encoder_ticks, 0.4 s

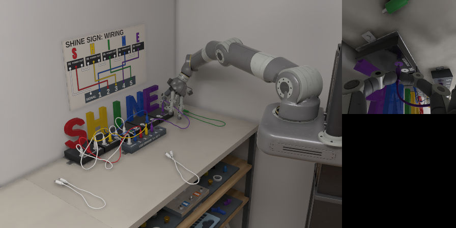R joints 41 80 -14 37 30 82 136, 709 -437 62, 44 38 -82, -68 73 -3, 4, tips 0 -17 159, 30 126 155, 0 11 161, -30 126 155. Torso joints 876. Base. Camera 57 1248 804, 31 -86 -40, -94 -34 -1
2517,2962,1889,2471,2388,2984,3601,4,0,-17,159,30,126,155,0,11,161,-30,126,155,876,0,0,2048

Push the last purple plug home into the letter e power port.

2518,2980,1889,2452,2388,2983,3605,0,0,8,140,30,127,155,0,-27,128,-30,127,155,876,0,0,2048
